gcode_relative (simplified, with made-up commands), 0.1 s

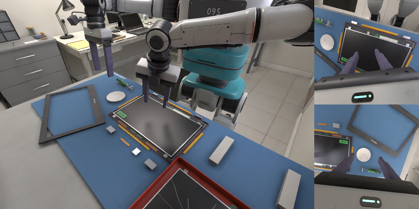R 434 -331 155, 10 2 -99, -12 -99 -3, 91. L 416 -70 90, -16 -21 -96, -32 93 -15, 62. Base. Camera 793 226 443, -63 -48 -61, -59 80 -2

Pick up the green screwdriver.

T1 G91 G1 X1.4 Y-14.8 Z0.4 A0.2 B1.3 C0.2 S51.4
T2 G91 G1 X-6.7 Y-14.5 Z1.6 A-1.1 B1.7 C3.5 S22.2
